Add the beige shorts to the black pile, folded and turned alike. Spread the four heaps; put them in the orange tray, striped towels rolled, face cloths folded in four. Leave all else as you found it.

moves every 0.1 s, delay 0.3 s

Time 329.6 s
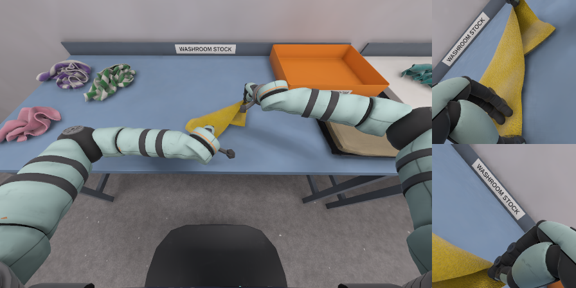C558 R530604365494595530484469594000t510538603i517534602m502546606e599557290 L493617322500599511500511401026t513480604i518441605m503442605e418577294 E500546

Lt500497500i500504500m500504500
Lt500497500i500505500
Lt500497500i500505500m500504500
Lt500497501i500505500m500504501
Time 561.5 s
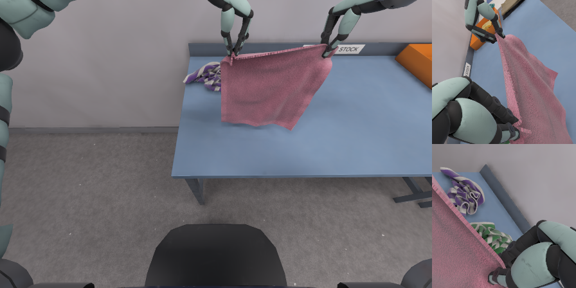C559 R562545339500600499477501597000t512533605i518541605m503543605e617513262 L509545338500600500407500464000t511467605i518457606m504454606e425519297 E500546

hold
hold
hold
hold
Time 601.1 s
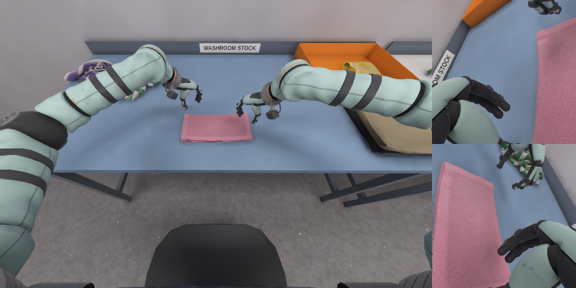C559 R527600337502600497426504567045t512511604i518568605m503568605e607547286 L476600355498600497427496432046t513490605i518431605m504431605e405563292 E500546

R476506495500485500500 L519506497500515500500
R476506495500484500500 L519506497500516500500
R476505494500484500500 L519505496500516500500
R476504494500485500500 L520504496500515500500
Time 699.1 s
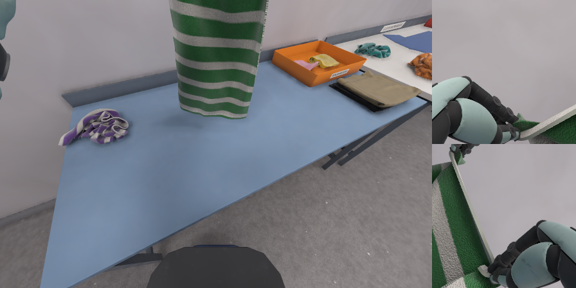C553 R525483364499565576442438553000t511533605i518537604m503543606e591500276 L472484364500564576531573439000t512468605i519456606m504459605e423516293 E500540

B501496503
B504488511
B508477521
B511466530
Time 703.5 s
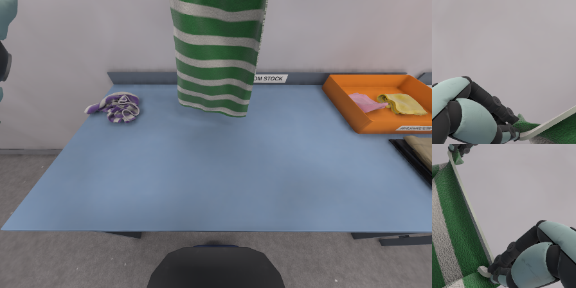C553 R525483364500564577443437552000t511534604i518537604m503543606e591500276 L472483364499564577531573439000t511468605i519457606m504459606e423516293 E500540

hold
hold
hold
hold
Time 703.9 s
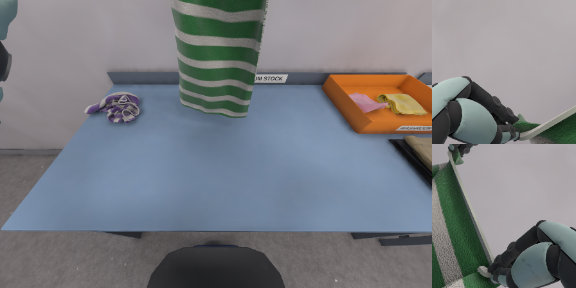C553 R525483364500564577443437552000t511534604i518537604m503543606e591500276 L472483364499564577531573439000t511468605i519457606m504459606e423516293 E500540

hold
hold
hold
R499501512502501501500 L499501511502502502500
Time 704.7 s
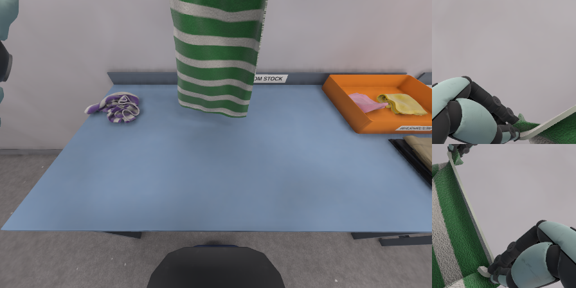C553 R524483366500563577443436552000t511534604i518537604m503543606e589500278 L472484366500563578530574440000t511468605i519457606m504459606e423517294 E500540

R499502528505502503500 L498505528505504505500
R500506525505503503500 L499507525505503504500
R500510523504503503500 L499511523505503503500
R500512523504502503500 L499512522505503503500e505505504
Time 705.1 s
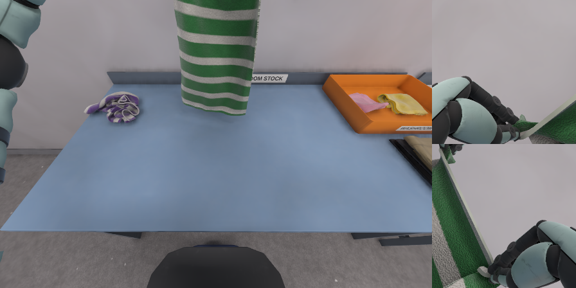C553 R524485380500559580448431550000t511534604i518537604m503543606e583504283 L472487380499560580521579442000t511468605i519457606m504459606e425519294 E500540

R500513523505502503500 L499512522504502504500
R501511523505502503500 L499512522504502504500
R501511520504502503500 L499512520504502503500
R501513510503502502500 L499513510
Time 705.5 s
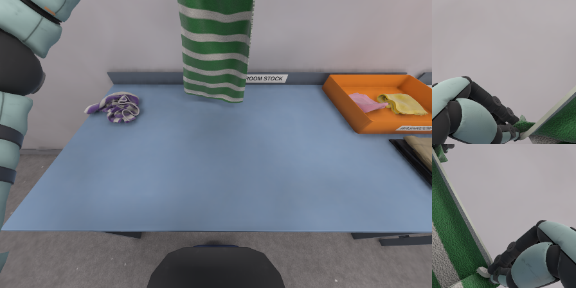C553 R524490392500555584453426548000t511534604i518537604m503543606e576509289 L471491392500554584514583446000t512468605i519457606m504459606e427522296 E500540

R501514499e505510503 L499514499502501501500
R501514494e509509501 L500514494
R501513492 L499513493
R501511489 L499511489499500500500
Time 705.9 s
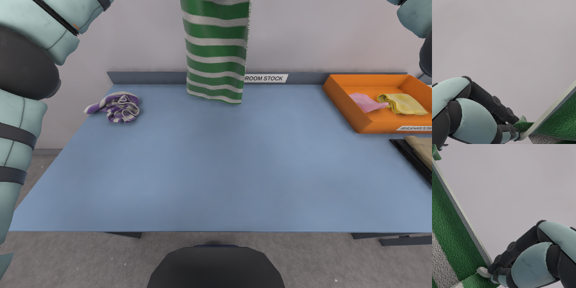C553 R523496401500551586457422546000t511534604i518537604m503543606e572515293 L471497400499551586510586449000t512468605i519456606m504459606e430525297 E500540

R501507485499500500500 L499508485
R501507482498500500500 L499506483499500500500
R501506481 L500505482498500500500
R501505482498500501500 L499506482e490503498
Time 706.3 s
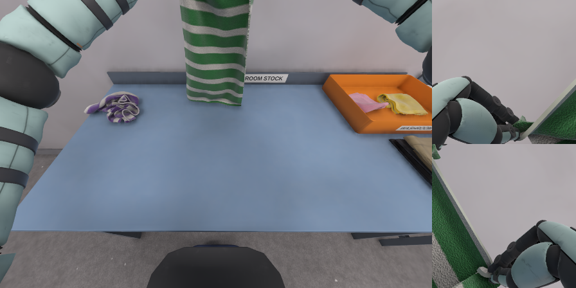C553 R523502398500550587457422545000t511534604i518537604m503543606e578518293 L471504398500550586509586450000t512468605i519456606m504459606e425529297 E500540

R501506483498500500500 L499507482499500500500
R501508483498499498500 L499508482498501501500
R501510482497499498500 L500510482497501503500
R501511482496498497500 L499510482496502504500
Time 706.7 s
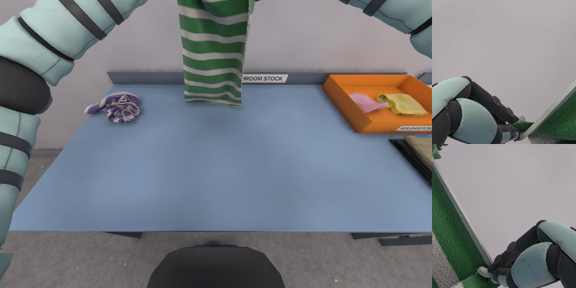C553 R524505391500552585457423547000t511534604i518537604m503543606e584519291 L471507391500552585509585448000t512468605i519456606m504459606e419532297 E500540

R501511482496498497500 L499511482496502503500
R501510481497498497500 L499511482497502503500
R500511481497498497500e510498493 L500511482497502504500
R500515481497498497500 L499514481497502503500e489503496
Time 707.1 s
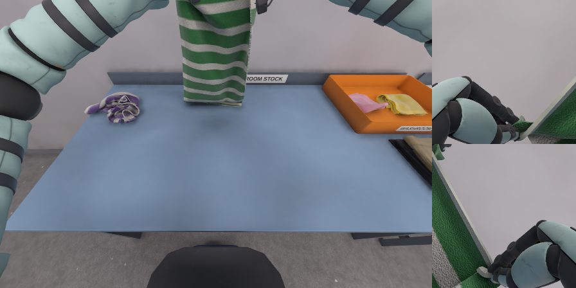C553 R524511384500555583454426549000t511534604i518537604m503543606e590520289 L472512383500555583505583445000t512468605i519456606m504459606e414534295 E500540

R501518480496498497500 L499517480496502502500e488503495
R501518479496498498500 L499518479496502503500
R501519479496499498500 L499518479496502503500
R501519479496499498500 L500518479496502502500
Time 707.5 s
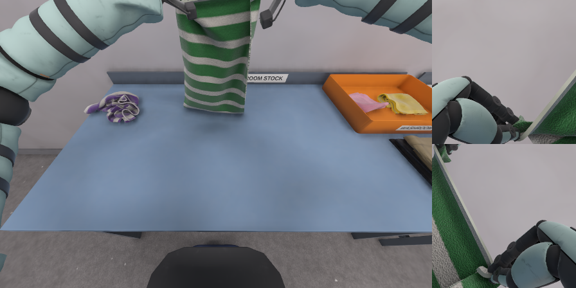C553 R524517376500559581449430550000t511534604i518537604m503543606e595519286 L472518376500559581500581441000t512468605i519456606m504459606e409536293 E500540

R501520479496498498500 L500518479496501502500
R501520479496498497500 L500518479496501503500
R501519479496498497500 L499518480496502503500
R501519480496499498500 L499518480496502502500
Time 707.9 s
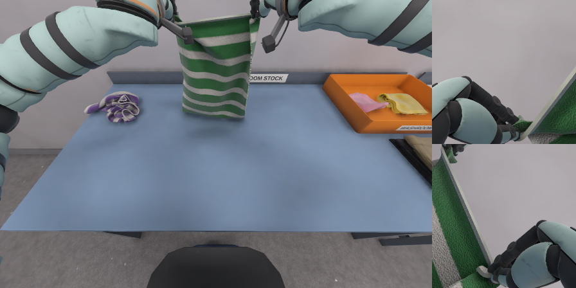C553 R524526367500563578446435553000t511534604i518537604m503543606e600521283 L472526367500563578496578437000t512468605i519456606m504459606e404538291 E500540

R500518481496499499500 L499518480496501501500e494504496
R501517481496499499500 L499517481496501502500e494503496
R501517480496499498500 L500517481496501502500e493504496
R501518481496499498500 L500518481496501501500
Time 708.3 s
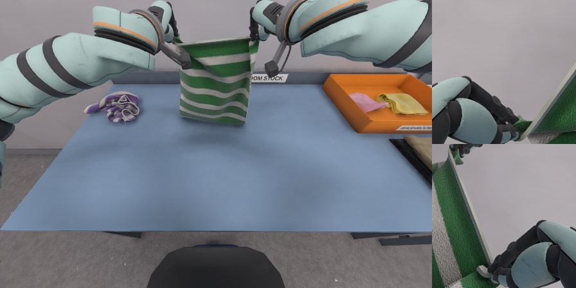C553 R524535359500567574442440555000t511534604i518537604m503543606e604523281 L472535358500567574492574433000t512468605i519456606m504459606e400541289 E500540

R501518481496499499500 L500518481496501501500
R501518481496499499500 L499518480496502502500
R500516482497499498500 L499516482497501502500
R501509488498499499500 L499509489498500501500
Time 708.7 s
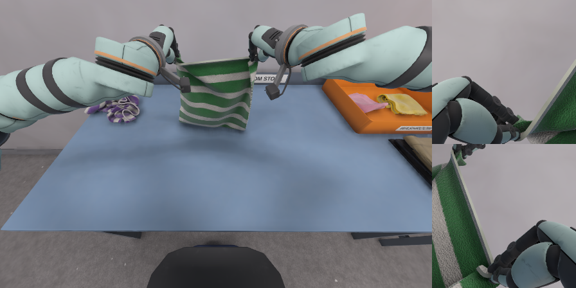C553 R524544351500571570440444557000t511534604i518537604m503543606e607525279 L472544351500571571489570430000t512468605i519456606m504459606e397543288 E500540

R501502495 L500502495
hold
hold
hold
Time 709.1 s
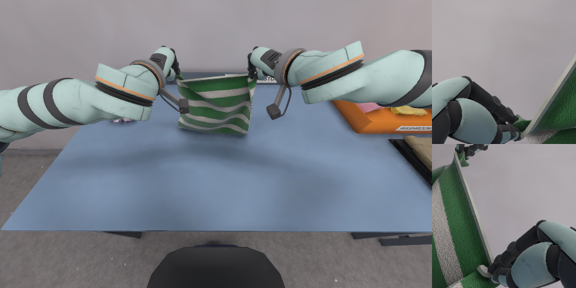C553 R524551344500574567438447558000t511534604i518537604m503543606e609526278 L472551344500574568487567427000t512468605i519456606m504459606e395546287 E500540

hold
hold
hold
hold
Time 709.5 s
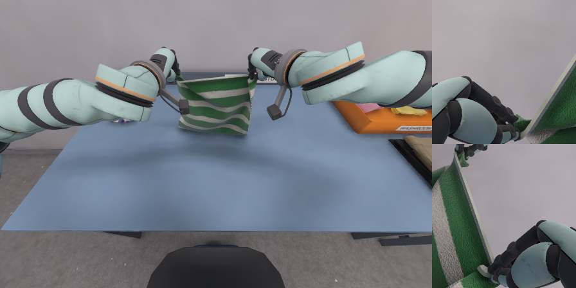C553 R524551344500574567438447558000t511534604i518537604m503543606e609526277 L472551344500574567487567427000t512468605i519456606m504459606e395546287 E500540

hold
hold
hold
hold
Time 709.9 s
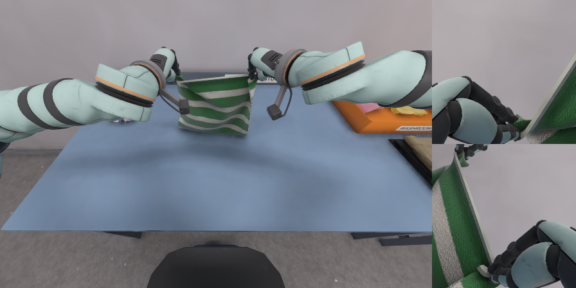C553 R524551344500574567438447558000t511534604i518537604m503543606e609526277 L472551344500574567487567427000t512468605i519456606m504459606e395546287 E500540

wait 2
L499498500
R500499501 L499498501 B498500500
R500499502 L500499502 B497500500
R501498502 L500498502 B496500500
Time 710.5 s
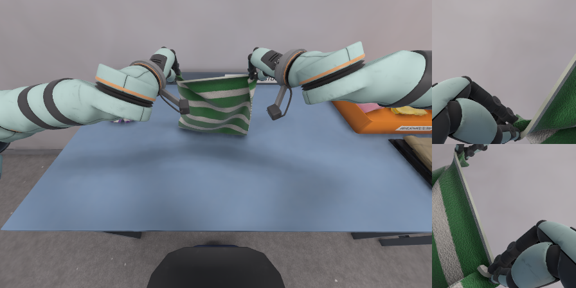C553 R524551344500574567438447558000t511534604i518537604m503543606e609526277 L472551344500574567487567427000t512468605i519456606m504459606e395546287 E500540

R501497504 L499498503 B494500500
R501498505 L499498505 B493500500
R501498506e497498502 L500498506 B493500500
R501498508 L500498508 B491500500
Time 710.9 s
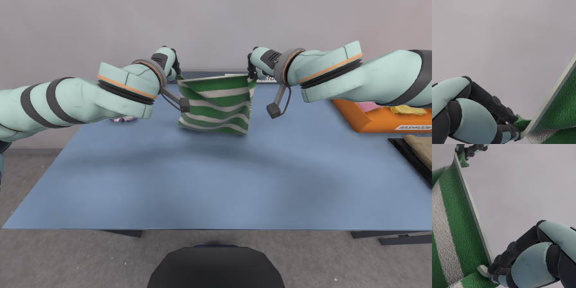C553 R524551346500574567438447558000t511534604i518537604m503543606e609527278 L472551345500574567487567426000t512468605i519456606m504459606e396546287 E500540

R501498510 L499498509 B490500500
R501498509 L499498509 B489500500
R501498510 L500498510 B488500500
R500499512 L500498511 B487500500
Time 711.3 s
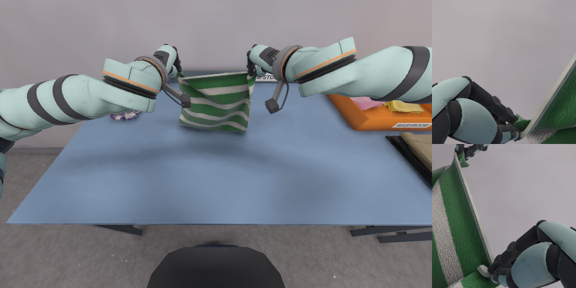C553 R524551349500574567438447558000t511534604i518537604m503543606e608526279 L472551349500574567487566426000t512468605i519456606m504459606e396546287 E500540

R501499513 L500498512 B487500500
R501498513 L500498513 B486500500
R501498514 L499498514 B485500500
R501498514 L499498514e504497503 B485500500
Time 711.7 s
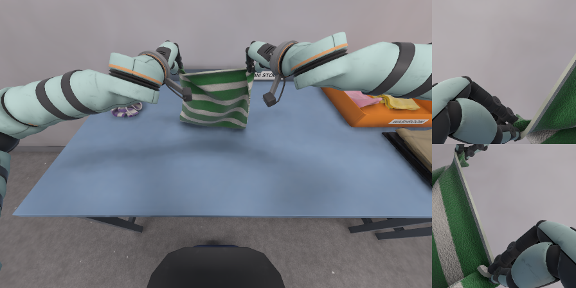C553 R524551355500574567438447558000t511534604i518537604m503543606e606527281 L472551355500574567487566426000t512468605i519456606m504459606e397547289 E500540

R501498514 L500498514 B484501500
R501498515 L500498516 B484501500
R500497515 L499498515 B484500501
R501498516 L499498515 B483500501
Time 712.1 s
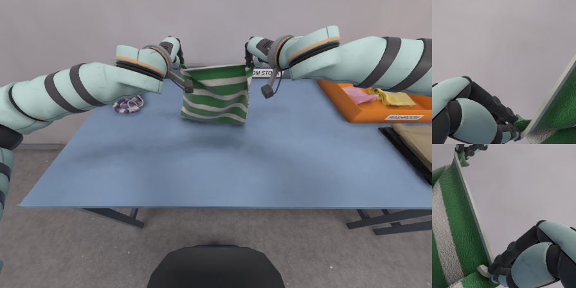C553 R524551361500574567438447558000t511534604i518537604m503543606e604528283 L472551361499574567487566426000t512468605i519456606m504459606e399546290 E500540

R501498515 L500498515 B483500500
R501498515e491499506 L500498515 B484500500
R501498516 L500499516 B484500500
R501498515 L499499515 B484500500
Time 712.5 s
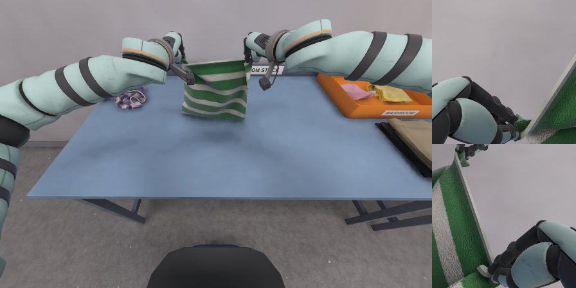C553 R524551369500575567438447558000t511534604i518537604m503543606e602528286 L472551368500574567487566426000t512468605i519456606m504459606e401546291 E500540

R501499514 L499499514 B484500500
R501498514 L500498514 B484500500
R501498514 L500498514 B485500500
R501498513 L499498513 B486500500
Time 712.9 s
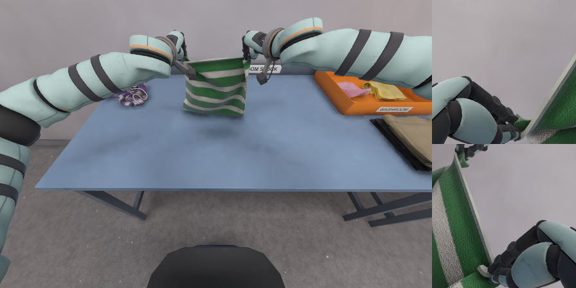C553 R524552376500574567438447558000t511534604i518537604m503543606e598529288 L472552376500574567487566426000t512468605i519456606m504459606e404547293 E500540

R501498513 L499498513 B487500500
R501498512 L500498512 B487501500
R501498511 L500498511 B488501500
R500497509 L498498509 B489500500
